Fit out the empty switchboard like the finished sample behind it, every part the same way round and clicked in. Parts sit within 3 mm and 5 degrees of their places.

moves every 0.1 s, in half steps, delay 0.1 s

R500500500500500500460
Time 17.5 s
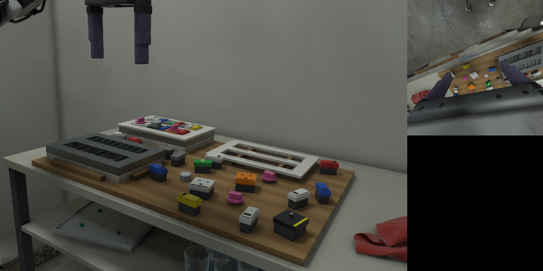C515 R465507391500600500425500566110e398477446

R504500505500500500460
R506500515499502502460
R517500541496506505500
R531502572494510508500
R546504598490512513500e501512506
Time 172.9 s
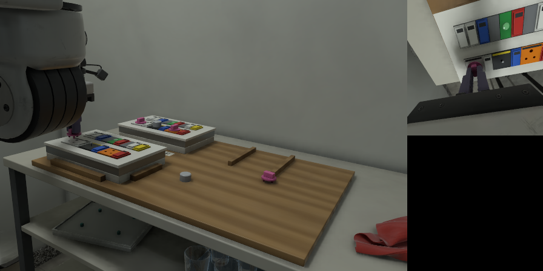C515 R417559463499600500585501447011e365496390

hold
R500508500
R498514499501502498500
R497518498
R498518499
R500520500
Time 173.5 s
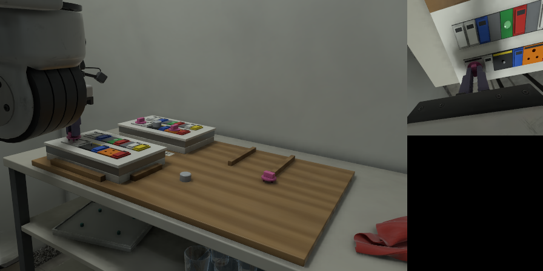C515 R417561463500600501584500446011e364497389

R500524500
R500524500
R500530500497500500500
R500530500
hold
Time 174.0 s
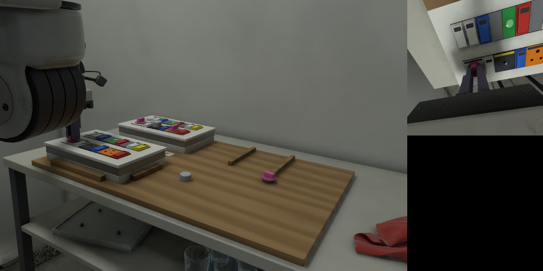C515 R417563463500600501584500446011e364498390

hold
R500516500497500500510
R500504500
R500500500
R500500500500500500500
hold
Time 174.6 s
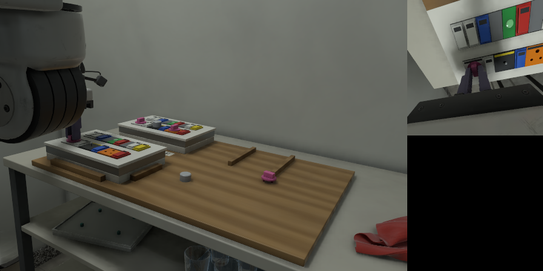C515 R417563463500600500584500446021e364498390

hold
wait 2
R500486500
R501472498500500500517
R511474496
R526486489
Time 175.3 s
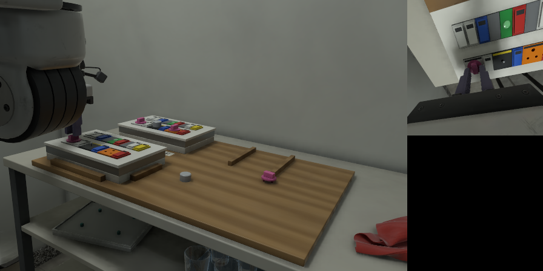C515 R417560463500600500584500446021e365497390

R562498475
R596500463e519496535
R624500454
R632500450
R636500448
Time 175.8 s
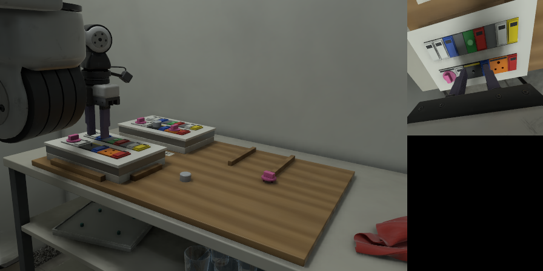C515 R439559455500600500584500446038e368495396

R636500448500500500500
R636500448
R636502448
R632506450
R625512452
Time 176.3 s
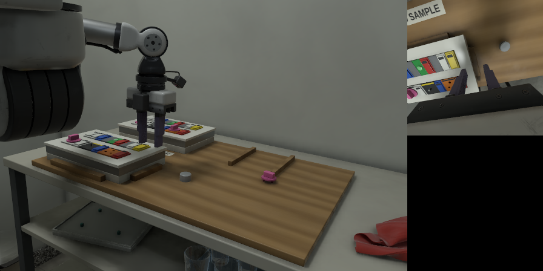C515 R477559441499600500584501446038e390489420

R596530463
R564546476
R531546489
R511530496
R500514500
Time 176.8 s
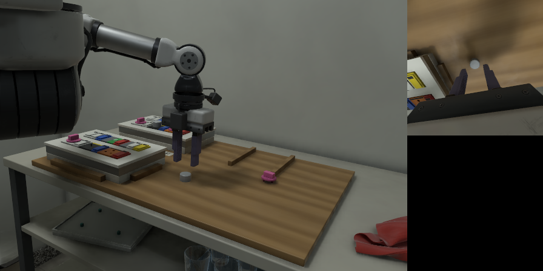C515 R492568435500600500584500447038e404491430

hold
hold
R500500500
R500504500
R499514502
R499526504
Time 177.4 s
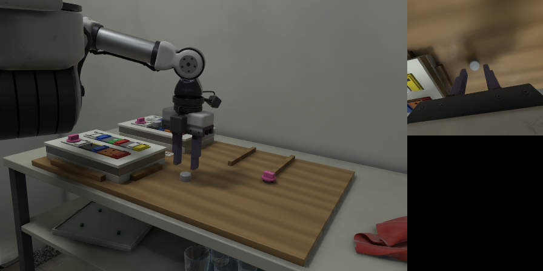C515 R492569435500600500584500446038e404492430

R499532504e500524507
R500530503500500500462
R498522499
R500510500
hold
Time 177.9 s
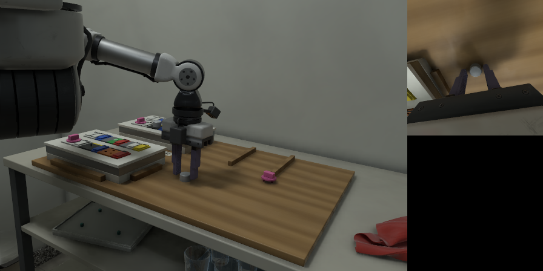C515 R492575436500600500584500446033e404496432

hold
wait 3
R500486500
R497466500
R484432505
R463412512
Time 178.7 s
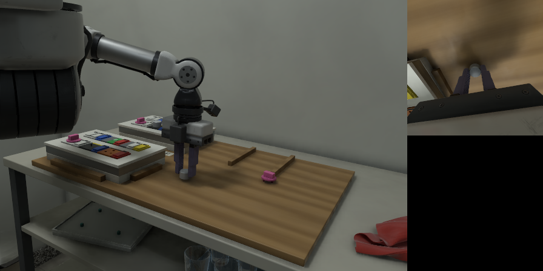C515 R492571436500600500584500446026e402493430

R427424522
R397452532
R377480539
R370494541
R367500542
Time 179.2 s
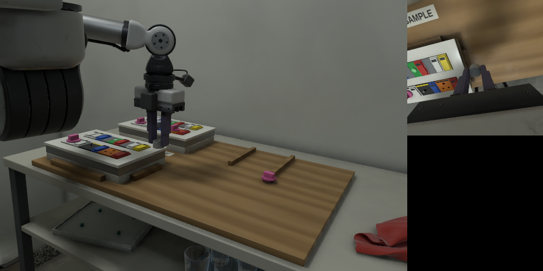C515 R469557443501600500584500446026e381490412

R368500540
R372500538
R382500538
R411500527e468518453
R444502517
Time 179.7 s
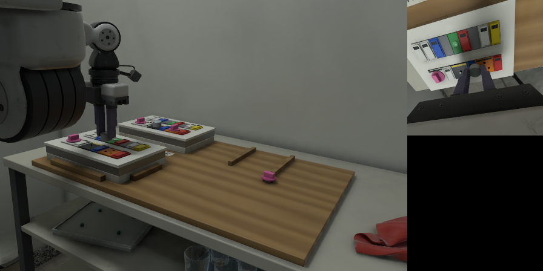C515 R439557452500600500584500446026e369493395

R474506508
R492510504
R499510502
hold
hold
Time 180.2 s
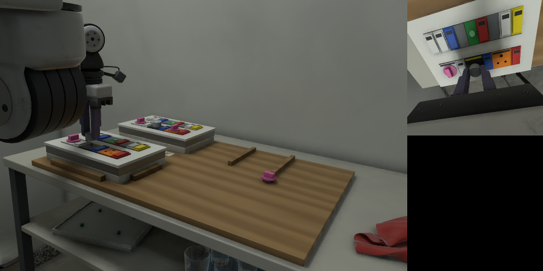C515 R431559454500600500584500446026e366495392

hold
hold
hold
R503500500
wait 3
R500506500
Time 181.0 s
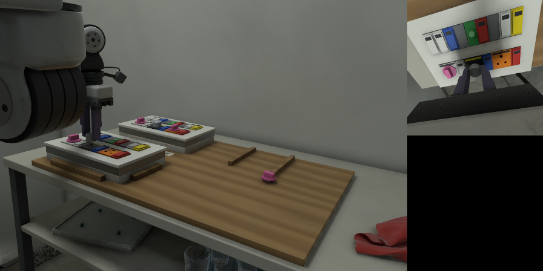C515 R432559454500600500584500446026e366495392

R500514500
R502518501
R502516501
R500520500
R501528498
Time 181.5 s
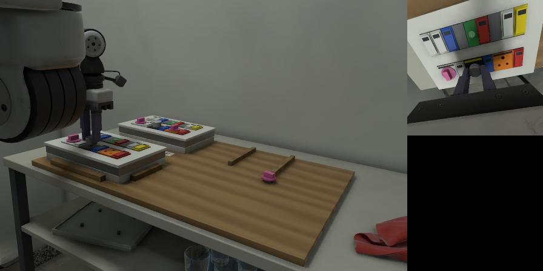C515 R432563454500600500584500447026e366497393

R501526498
R503530500
hold
hold
R501516498498500499510
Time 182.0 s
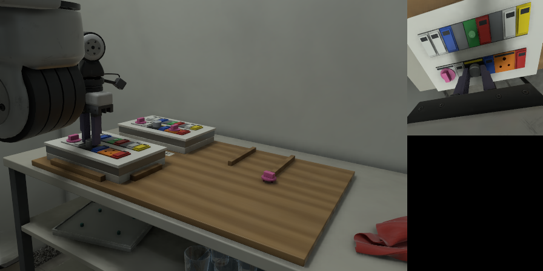C515 R432563454500600501584501446026e366497393

R501504498
R501500498
hold
hold
hold
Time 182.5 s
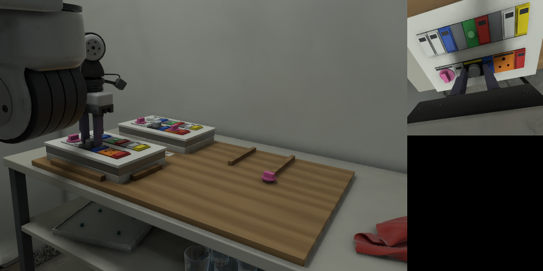C515 R432563454500600500584500446036e366497392

hold
hold
R500486500500500500487
R503474500
R508474499500504500500
R520486497500510500500
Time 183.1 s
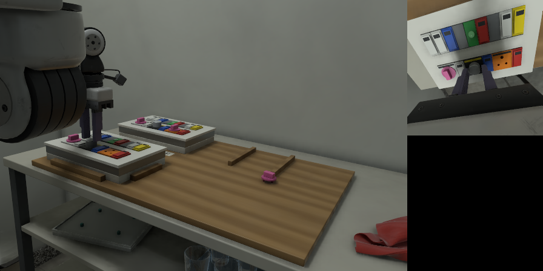C515 R432560454500600500584500446023e366496392

R550496493500524500500
R585500487500538500500
R613500484500550500500
R626500481500556500500
R633500478500558500500
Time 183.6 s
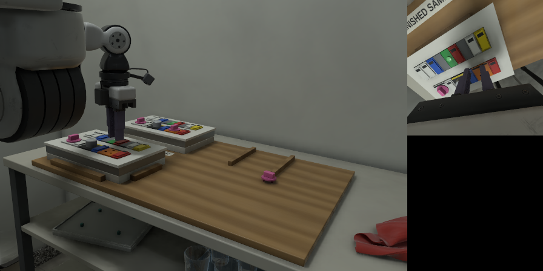C515 R451558452500600500565500424023e372495402

R634500479500560500500
R633500481500560500500
R633500481498560499500
R633500478498560499500
R634500480500560500500
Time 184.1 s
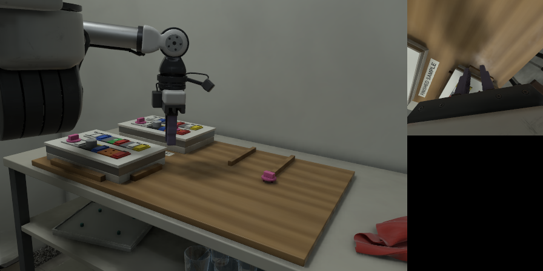C515 R485558447500600500517500402023e395495425

R633502481501558498500
R633502481501558498500
R634500480500560497500
R633500478498560499500
R626502481500556500500
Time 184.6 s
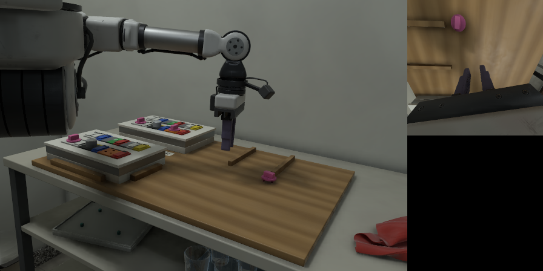C515 R520559442500600500465500406023e426497440

R616510483501552498500
R587526489501538498500
R553540493501524498500
R522536497
R508526499501504498500
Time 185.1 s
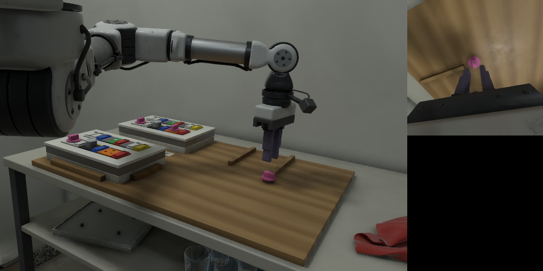C515 R542564439500600500435500424023e451502443

R500512500
hold
R499500502
hold
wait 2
R498514503
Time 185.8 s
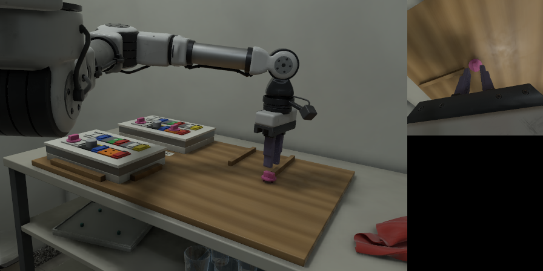C515 R542567439500600500435500424023e452503443

R496526505500502500500
R496532505
R499528502498502499477
R500520500
R500510500500500500500
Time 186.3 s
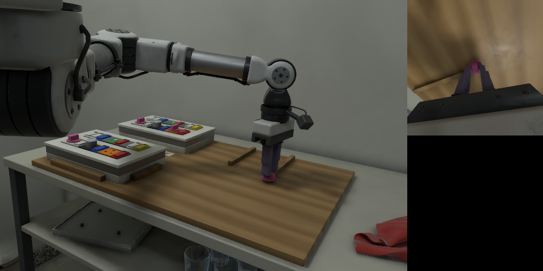C515 R542573439501600500434500425020e452507443

hold
R500502500
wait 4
R498486499
R493466500500496500500
R472434504500484500500e471472498
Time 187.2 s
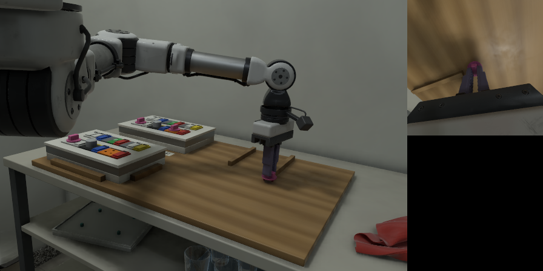C515 R542572439500600500434500425011e452506443

R444416505500470500500
R407432507500452500500
R378464507499438502500
R363488511499430502500
R360498511499428502500
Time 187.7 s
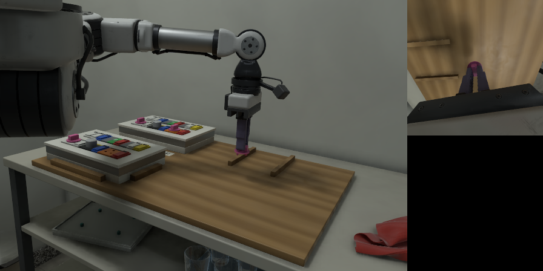C515 R521557441501600500466501406011e434498441

R359500510499426502500
R360502508499426502500
R360502508500426500500
R360500508500426500500
R359500510499426502500
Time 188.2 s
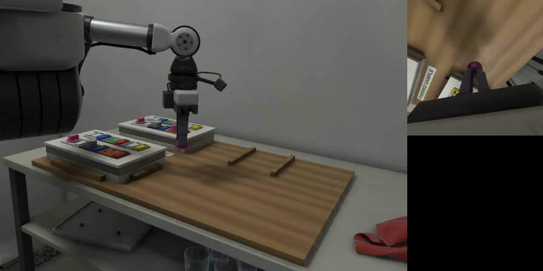C515 R485557443500600501530500405011e400494428

R361500510499428502500
R366502510499430502500
R377500509500436500500
R404500507500452500500e446504426
R439500504500468500500
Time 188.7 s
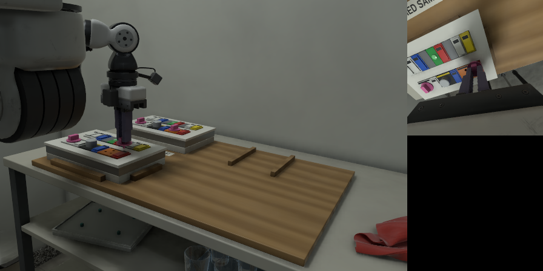C515 R452557445501600500579500439011e374492403

R472506504
R492512501
R500510500500500503500
hold
R500500500500500500500
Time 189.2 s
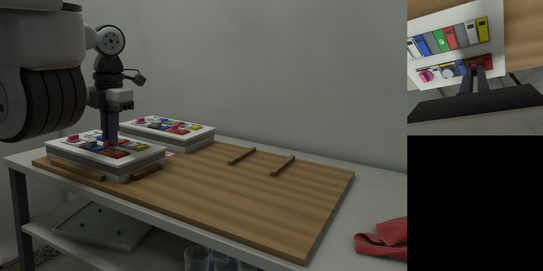C515 R446559445499600500585501447011e370493397

hold
hold
R500506500
R500512500
R498516499
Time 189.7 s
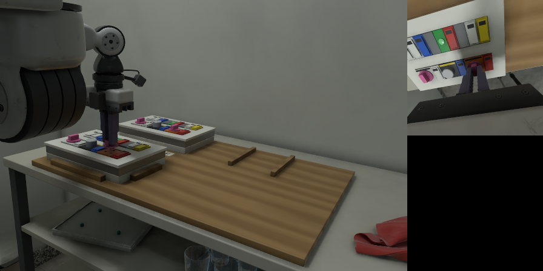C515 R446560445500600500585500447011e370494397

R500518500
R500522500
R500524500
R500524500
R500530500
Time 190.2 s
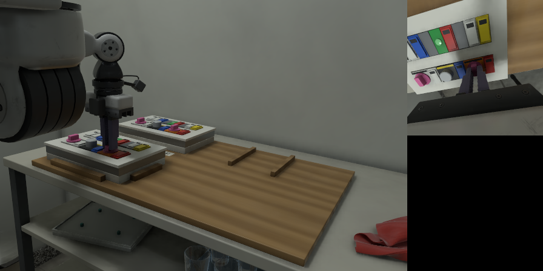C515 R446563445501600501585500447011e369495398

R500532500
hold
hold
R498516499497500500510
R498504499
R498502499
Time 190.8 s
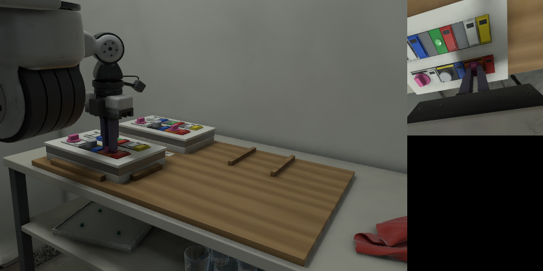C515 R446563445501600501585500447011e369495397

R500500500
hold
hold
hold
hold
R500494500
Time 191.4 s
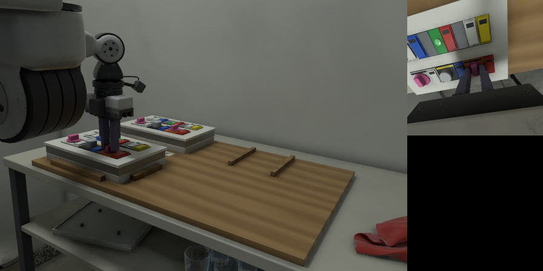C515 R446563445500600500585500447021e369495398

R500482500500500500540
R500456500500500500540
R500430500500500500540
R500406500500500500540
R500394500500500500540
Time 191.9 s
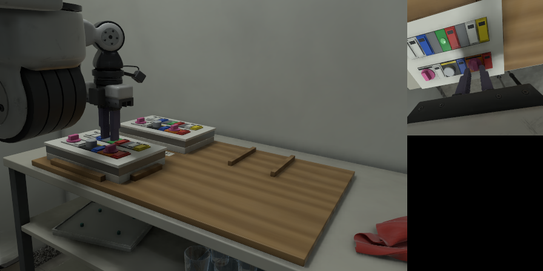C515 R446552445500600500585500447026e370489395

R500398500499500502537
R500414500
R500442500
R499470502500500500500
R499490502
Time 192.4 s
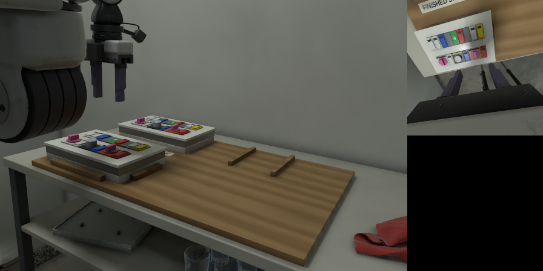C515 R446532445500600500585500447061e372481393

hold
hold
hold
hold
hold
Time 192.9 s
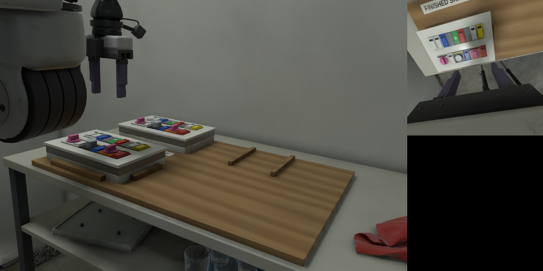C515 R446530445500600500585500447070e372481393

hold
hold
hold
hold
hold
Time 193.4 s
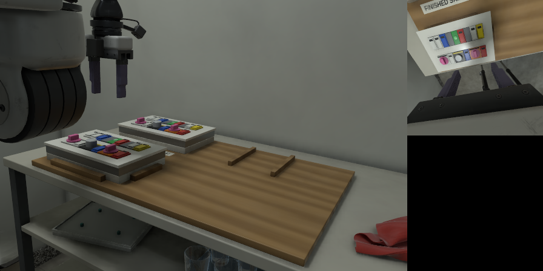C515 R446531445500600500585500447070e372481393

done
